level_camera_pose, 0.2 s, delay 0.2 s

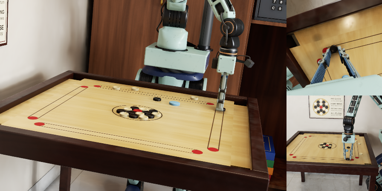R 328 402 1561, 0 100 0, -21 0 -98, 30. Base. Camera 428, 3 25 97, 99 -11 0
R582600640500600500479500402030 B500500500

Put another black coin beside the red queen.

R573595638500600500474500403024
